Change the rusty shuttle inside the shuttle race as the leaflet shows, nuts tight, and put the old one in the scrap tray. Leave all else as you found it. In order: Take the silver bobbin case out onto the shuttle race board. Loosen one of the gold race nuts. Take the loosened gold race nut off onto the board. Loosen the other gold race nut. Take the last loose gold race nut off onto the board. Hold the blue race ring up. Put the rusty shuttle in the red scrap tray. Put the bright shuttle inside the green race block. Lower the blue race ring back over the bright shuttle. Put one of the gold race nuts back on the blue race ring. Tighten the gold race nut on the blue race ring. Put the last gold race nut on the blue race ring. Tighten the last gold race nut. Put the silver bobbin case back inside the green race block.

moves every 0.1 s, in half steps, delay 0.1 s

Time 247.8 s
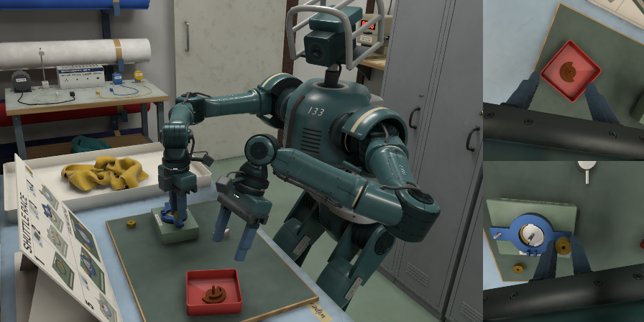C523 R462646499500600500564500423021e464595574 L497629439471593478441500580070e581599429

R500514500
R500508500
hold
hold
R497504499500546500500
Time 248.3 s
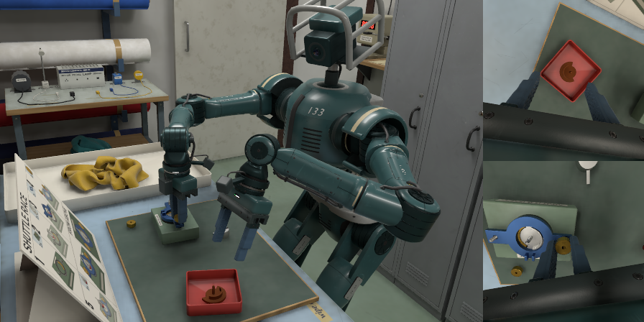C523 R462648499500600500564500424021e464596574 L497629439471593478441500580070e581599429

R497504499500592500500
R497504499502606499500
R498504501502608499500
R498504501502608499500
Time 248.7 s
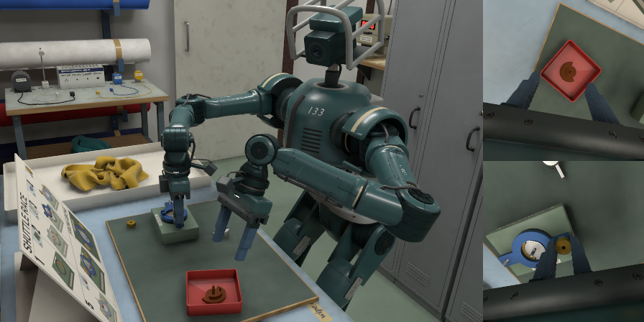C523 R462648499500600500516500401022e464596574 L497629439471593478441500580070e581599429

R498504501502610499500
R497504499502610499500
R497504499502608499500
R498504501502608499500
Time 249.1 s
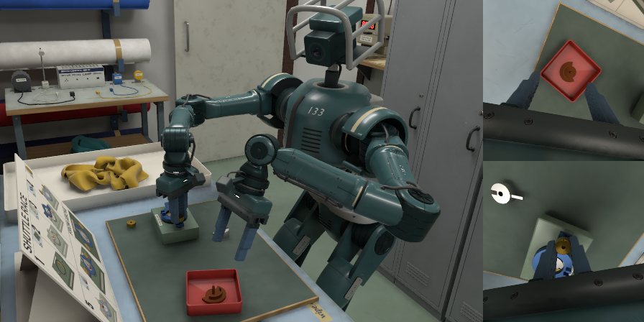C523 R462648499500600500439500421021e464597574 L497629439471593478441500580070e581599429

R498504501502610499500
R498504501501610497500
R498504501501608497500
R497504499502608499500
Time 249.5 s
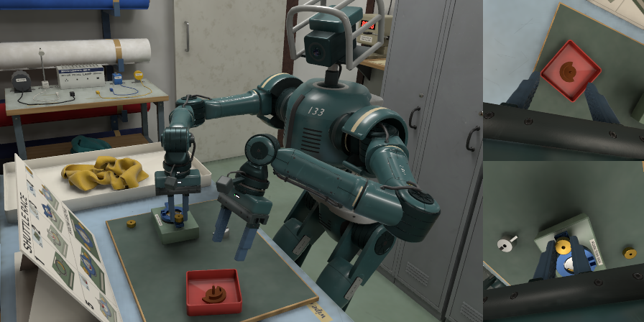C523 R462648498500600500400500491021e464597574 L497629439471593478441500580070e581599429

R497504499503608498500
R498504501502608496500
R498502501501610497500
R497502499501608497500
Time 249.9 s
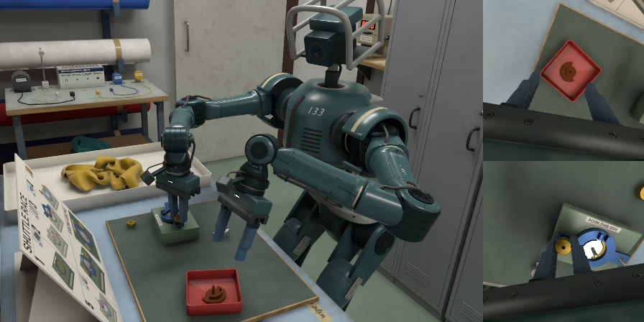C523 R462648499500600500425500566021e464598574 L497629439471593478441500580070e581599429

R497502499501610497500
R497502499502610499500
R497502499502610499500
R497502499502608499500
